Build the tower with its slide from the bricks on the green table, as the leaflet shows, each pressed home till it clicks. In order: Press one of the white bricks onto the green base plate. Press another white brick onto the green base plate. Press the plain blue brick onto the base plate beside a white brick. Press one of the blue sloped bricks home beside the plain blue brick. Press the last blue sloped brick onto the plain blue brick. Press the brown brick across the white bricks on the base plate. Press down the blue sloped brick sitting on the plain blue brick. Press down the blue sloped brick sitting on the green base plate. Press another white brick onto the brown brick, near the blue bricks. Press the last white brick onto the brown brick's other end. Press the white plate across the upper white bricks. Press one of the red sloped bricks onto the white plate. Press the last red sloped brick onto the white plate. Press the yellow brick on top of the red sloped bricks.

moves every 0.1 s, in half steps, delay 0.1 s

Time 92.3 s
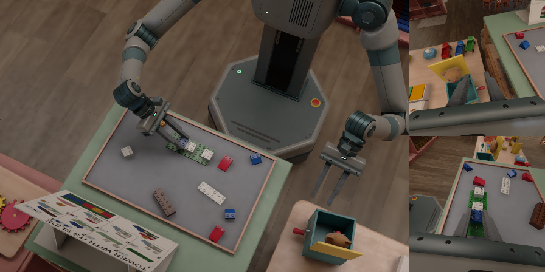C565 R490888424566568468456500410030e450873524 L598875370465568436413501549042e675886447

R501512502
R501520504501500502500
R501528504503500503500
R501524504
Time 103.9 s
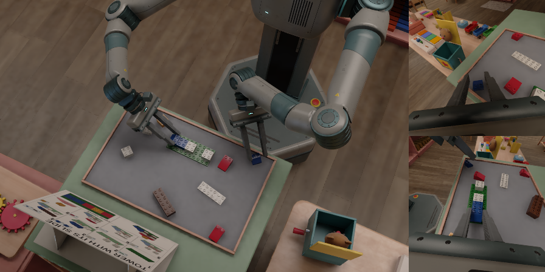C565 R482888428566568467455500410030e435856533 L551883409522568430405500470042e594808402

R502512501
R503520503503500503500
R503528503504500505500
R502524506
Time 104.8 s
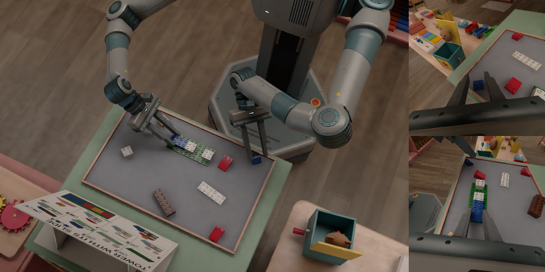C565 R482889428566568467456500410030e435856533 L552883410522568430405500470042e594808402

R503510503502500501500 L502514499e494494502
R502504501 L502524499e490490503
R502500501500500500500 L502530501502500501500e489496505
R502498501 L502530501e487492506
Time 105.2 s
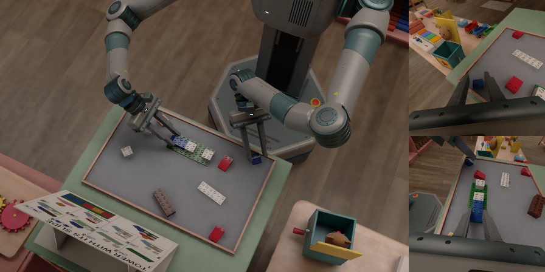C565 R482889428566568467456500410030e435857533 L552886409522568430405500470042e593808403

R502498501500500500516 L502526501e487492506
L502518501
L502512501500500500500
hold
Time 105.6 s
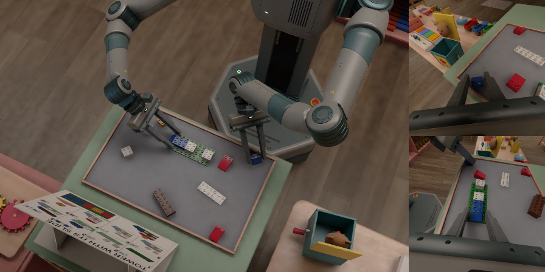C565 R482889428566568467456500410046e435857534 L552891409522569431405500470042e591806403

hold
hold
L502498501500500500460
L502498501500500500460
L502498501500500500460
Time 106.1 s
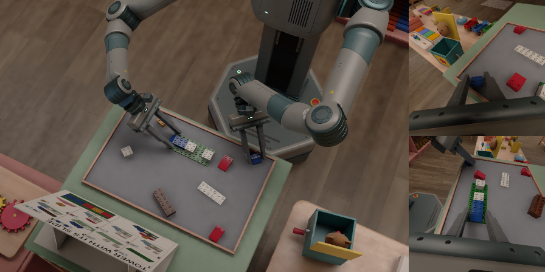C565 R482889428566568467456500410046e435856534 L552891410522569431405500470040e591807404

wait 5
R502488501 L501490502500502500500
R502474499 L496480501500508500500
R500452494500502500500 L485470504500518500500
R496434480500506500500 L474468505500528500500
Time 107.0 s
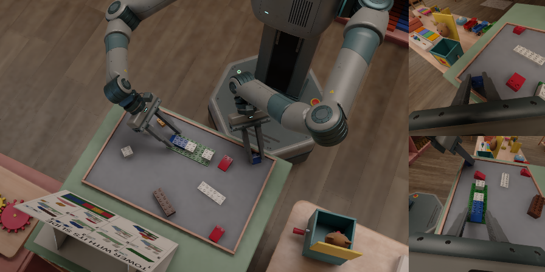C565 R482888428566568467456500410046e435856533 L551890410521569430404501472030e591806403

R488428451499516498500 L465468508500536500500
R479432419497524497500 L457470508500544500500
R471448390496534495500 L453476511500548500500e504456499
R463464371496538495500 L453478509501550502500e503456503
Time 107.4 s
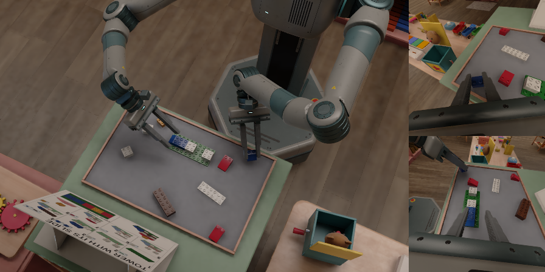C565 R480877419564567461448500415046e434852526 L545885411506569428400501493030e591798404

R461480363495542495500 L451482512501550502500
R458488360495544495500 L451482512501550502500
R459496364493544496500 L451486512500550500500
R461502372493542496500 L451488512500550500500
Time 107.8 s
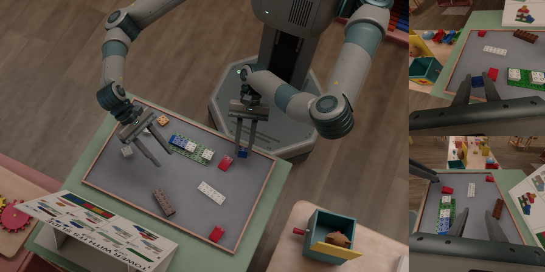C565 R473873397556564447430501428046e439851514 L537882412485569429402500520030e593792403

R466506389493536498500e536510436 L451490512500550500500e526470495
R474506410495530497500 L454490513500552500500e529468494
R481504435496522499500 L452490514500552500500e531466493
R487502456 L452490514500552500500
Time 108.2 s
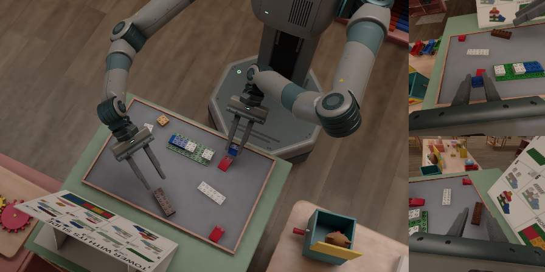C565 R468874379546561435418501442046e443852505 L529881414466569436412501547030e596787403

R493502477498508501500 L452490514500550500500
L454492515501550502500e553496483
L454492513501550502500e566520477
L454494513500550500500e575542472
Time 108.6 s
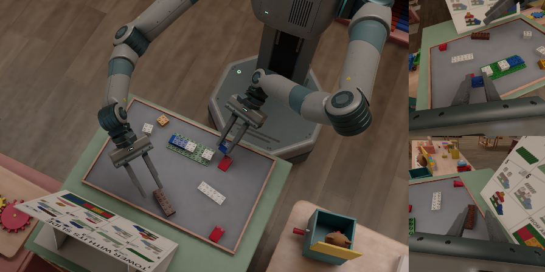C565 R466875375543560433416500446046e444852504 L521879416452569446426501567030e601784401

L454494513500552500500e580554473
L454496513501552502500e578556476
L454494513501552502500e566548483
L454496513501550502500e554536487
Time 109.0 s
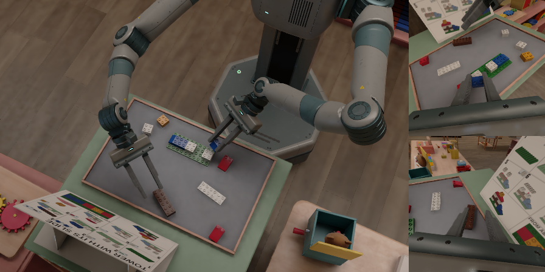C565 R467875375543560433416500446046e445852504 L513879418437569464451501587030e615793397

L454496515501550502500e541534492
L452496514501550502500e533526493
L454498515501550502500e514516498
L454498515500552500500e498498501
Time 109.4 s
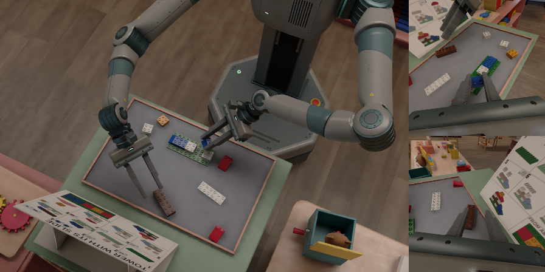C565 R467875375543560433416500446046e444852504 L505879420430569483477500597030e620797395

L455500517500552500500e477470507
L452498516501552502500e448438515
L454500515501550502500
L454500513499550502500
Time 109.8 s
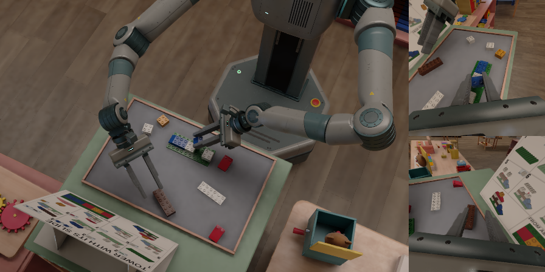C565 R467875375543560433416500446046e444853504 L498879422428569501502500600030e618793396

L456502513498548501500
L460502511498544501500
L467502509498540501500e379430564
L476504509500532500500e405460552
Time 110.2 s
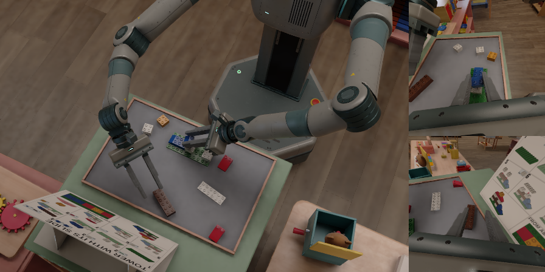C565 R466875375543560433416500446046e444852504 L490880425430568523531501595030e596773406

L483508507499524498500e431486536
L491510505500516500500e454502521
L495508504e474506511
L499504502500504500500e487508504
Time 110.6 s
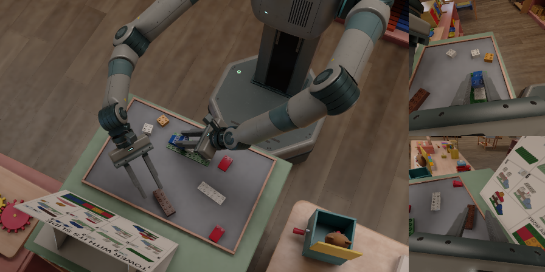C565 R466875375543560433416500446046e444852504 L486881425434569531543501590030e588771410

L501500504e492506502
hold
hold
hold
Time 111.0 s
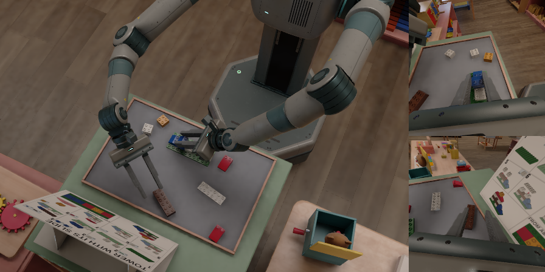C565 R467875375543560433416500446046e445852504 L486882426435569532545500589030e587772411

hold
L503498503501500502500
L503500503
L503502503
L503502503
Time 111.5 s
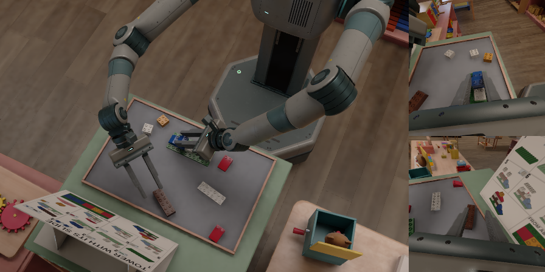C565 R466875375543560433416500446046e444852504 L486882426434568532545500589030e587772410

L502502501
L502504501
L502506501
L502508501
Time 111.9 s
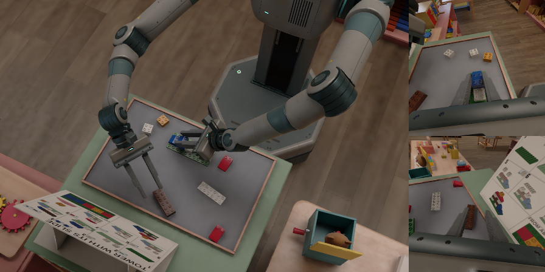C565 R466875375543560433416500446046e444852504 L486883426434568533545500589030e587773410

L502510501
L504516501499500498500
L504524501499500496500
L504522501
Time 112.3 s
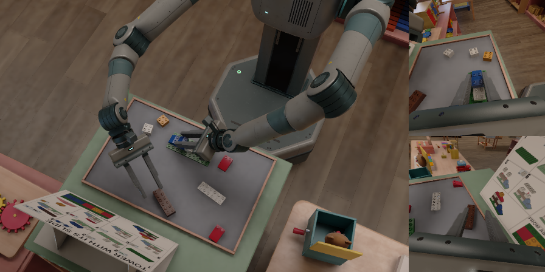C565 R466875375543560433416500446046e444852504 L486884426434568533545500589030e587775409

L504520501499498496500
hold
hold
L504520501
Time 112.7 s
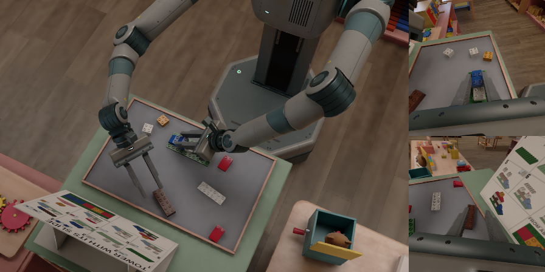C565 R467875375543560432416500446046e445852504 L486884426434568533544500590030e587775410

hold
R504500499 L504514501
R509506495 L502504501500502500500
R520516490 L502500501500502500516
R532526487 L502498501
R539532485 L504494501
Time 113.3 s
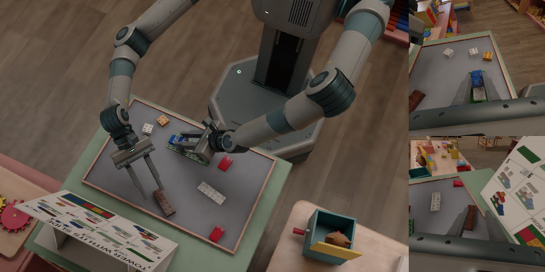C565 R468876374543560433416500446046e445853503 L486885426435568533545500589044e587775410

R541532484 L510482497498498501500
R538526487 L527472492501496502500
R530520489 L553466483501492504500
R519512493 L582466483502490508500
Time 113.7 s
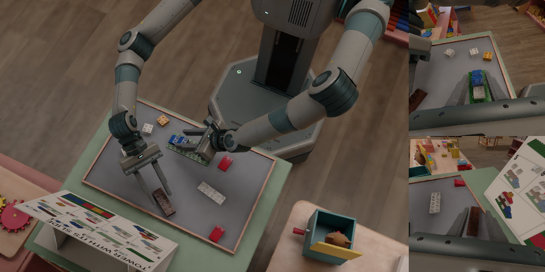C565 R474882371543560433416500446046e449856501 L489882425434568532543500590046e591772408

R512506497 L610468492505488509500
L626474510505486509500
L633478529505486509500
L629482544504488507500
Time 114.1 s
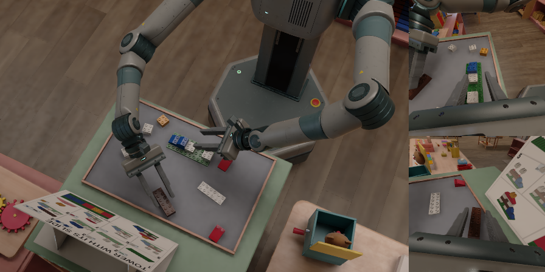C565 R476883371543560433416500446046e449857500 L505878424429564528537500593046e610773401

L622486555502490508500
L608488557502492506500
L590492553501494504500
L566492543501496504500
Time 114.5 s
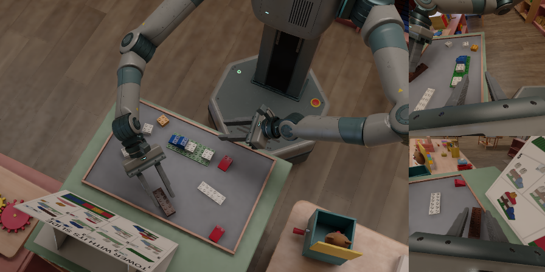C565 R476883371543560433416500446046e449857501 L526875433424561524531500595046e646790396

L545496533
L527498521
hold
L506498507502500499500
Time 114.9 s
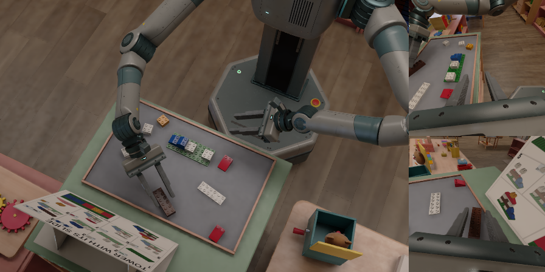C565 R476883371543560433416500446046e449857500 L532875437423560523530501596046e655796397

hold
L501498504
hold
hold
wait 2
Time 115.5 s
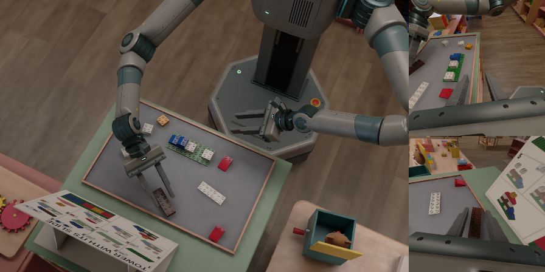C565 R476883371543560433416500446046e449857500 L532875437424560524530500596046e655795397

R499498502 L499500504
hold
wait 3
R503506503
R503516503
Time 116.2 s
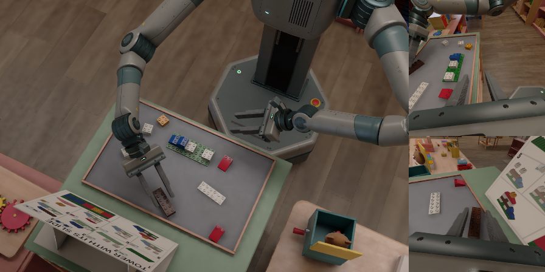C565 R475883371543560433416500446046e449857501 L532875437424560524530500596046e654796397

R501528504
R501532502
R501532502
R502526501
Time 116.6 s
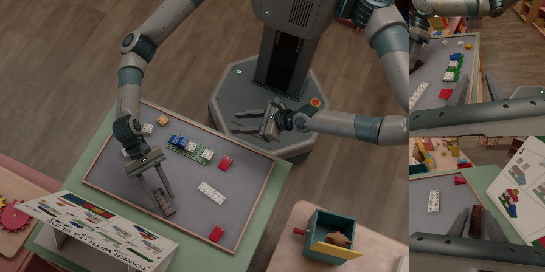C565 R475887371543560433416500446046e450858501 L532875437424560524530500596046e654796397

R502518501
R501512502
hold
hold
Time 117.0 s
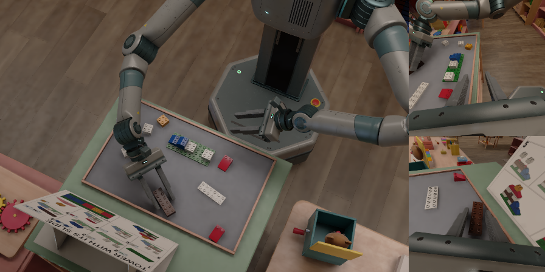C565 R476891371543560433416500446046e451860501 L532875437424560524530500596046e654796397

hold
R501498502500502500460
R501498502500502500460
R501498502500500500469
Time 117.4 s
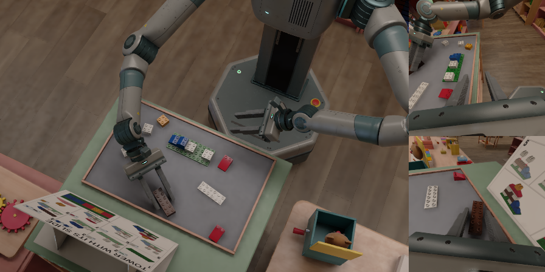C565 R475891371543560432415500447031e451860501 L532875437424560524530500596046e654796397

hold
hold
hold
R503488503
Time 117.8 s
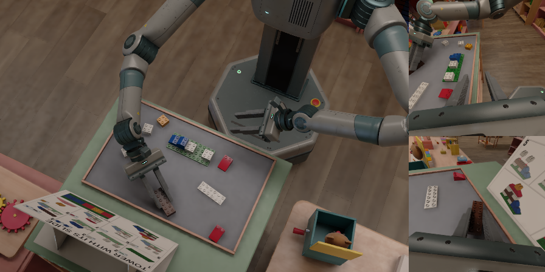C565 R475891371543560433415500447031e451860501 L532875437424560524530500596046e654796397

R507476509
R515458523498494501500
R527446542500486500500
R544440567500476500500
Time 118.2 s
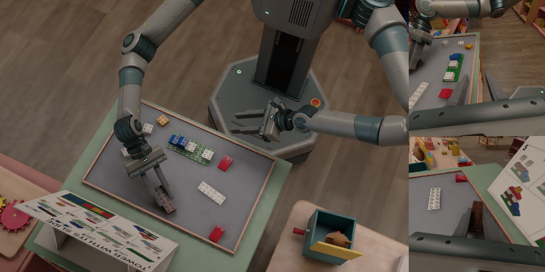C565 R477887374544560433417500445031e449859503 L532875437424560524530500596046e654796397

R559440589500468500500
R569448605500462500500
R576458615500460500500
R580470621499458498500
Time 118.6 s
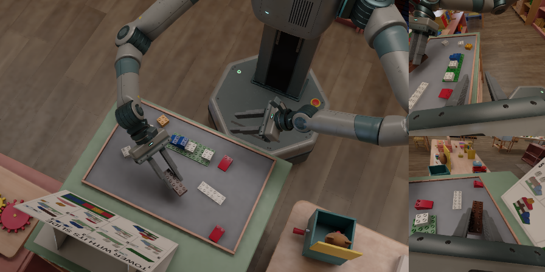C565 R487878389555560442428499431031e444857510 L532875437424560524530500596046e654796397

R581480623499456498500e487510541
R577492617501458498500e492514538
R570506609502460499500
R558520587502468499500
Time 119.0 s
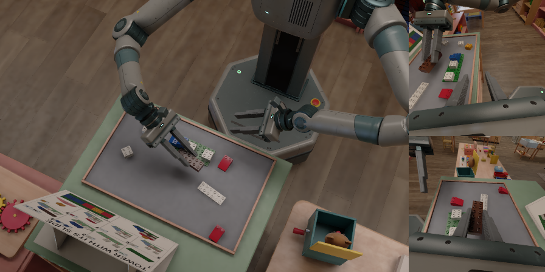C565 R498876405565560454443499418031e442858516 L532875437424560524530500596046e654796397

R544530568500476500500
R529532544500484500500
R515528525
hold
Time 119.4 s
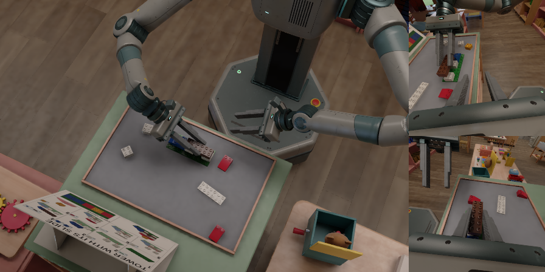C565 R505881416571560463454499411031e442861521 L532875437424560524530500596046e654796397

hold
hold
hold
R499500504500496500500
R500502506500494500500
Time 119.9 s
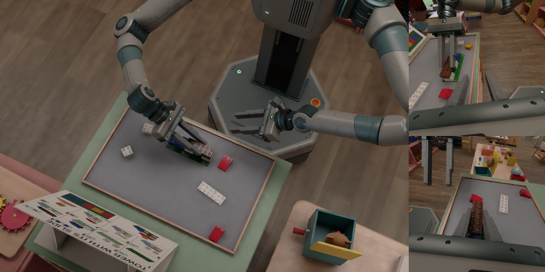C565 R505882416571560464455500411031e442862522 L532875437424560524530500596046e654796397

R500502506500494500500
R499502504500496500500
R499502502
R501504502
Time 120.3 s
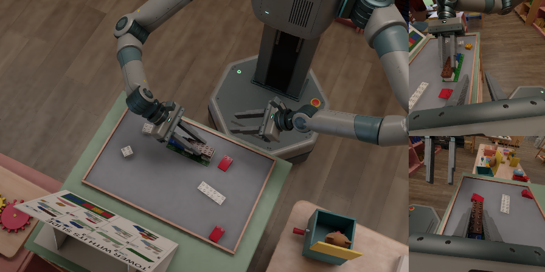C565 R505883417572560466458500409031e442862521 L532875437424560524530500596046e654796397

R501504502
R501506502
R501508502
R501512502
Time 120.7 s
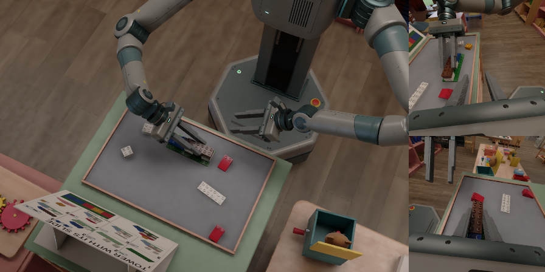C565 R505884417573560467458500409031e442862521 L532875437424560524530500596046e654796397

R501520504502500501500
R501530504505498503500
R502538506507498504500
R502546506508498506500
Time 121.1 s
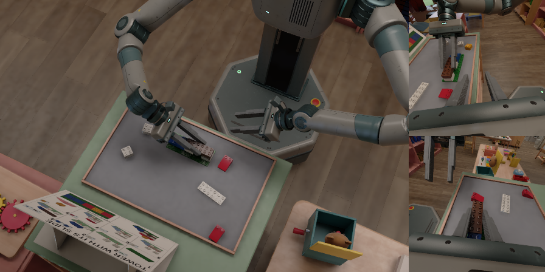C565 R505884417573560466459499409031e442862521 L532875438424560524530500596046e654796397

R502548506
R502548506508500506500
hold
hold
R501524504505502503500
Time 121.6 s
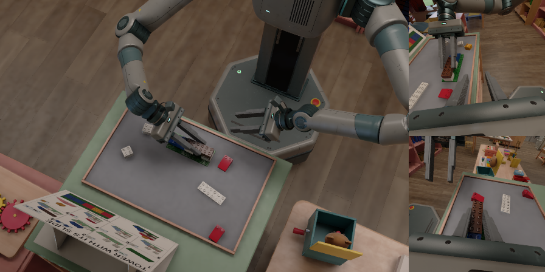C565 R505884417573560467459499409031e443862521 L532875438424560524530500596046e654796396

R501504502502504501500
R501496502
R501494502502502499500
hold
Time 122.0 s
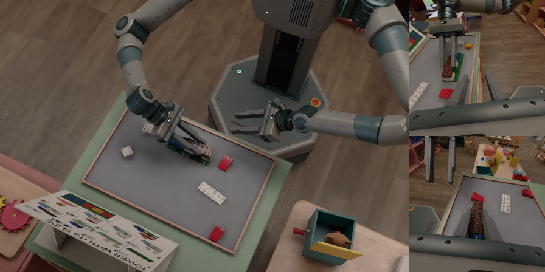C565 R505884417572560466458500409031e442862522 L531875437424560524530500596046e654796397

hold
R503494503
hold
hold
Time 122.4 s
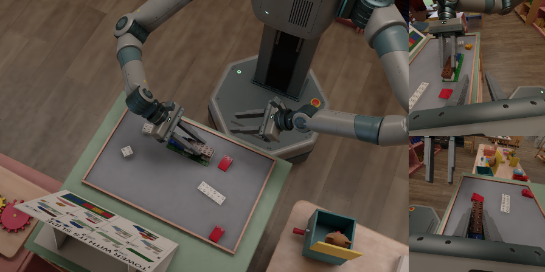C565 R505883417572560466458500409031e442862522 L532875437424560524530500596046e654795397

hold
R500498500
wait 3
R500500500
hold
R500502500
R502506501
R502510501
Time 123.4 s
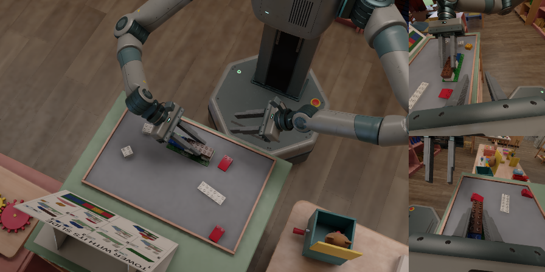C565 R504884417572560466458500409031e442862521 L532875437424560524530500596046e654796397

R503512503501500502500
R501520504
R501530504504500505500
R502538506506500507500
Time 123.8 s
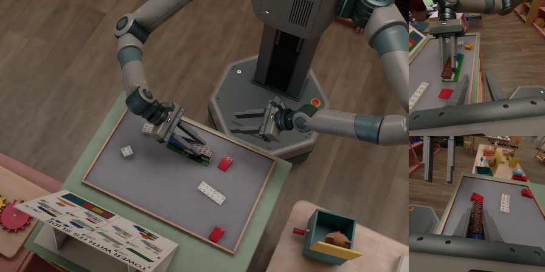C565 R505884417572560465457499410031e442862522 L532875437424560524530500596046e654796397

R502546506508498506500
R500548506
R502548506509500508500
hold
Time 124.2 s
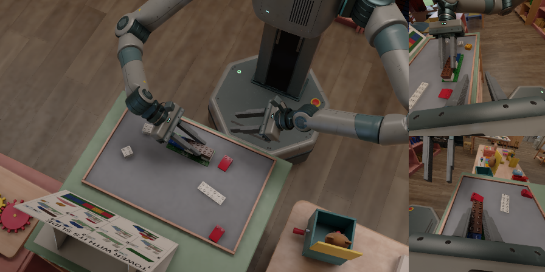C565 R505884417573559466458499409031e443862521 L532875438424560524530500596046e654796396

hold
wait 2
R501524504505500505500
R501504502503500503500
R501496502503500503500
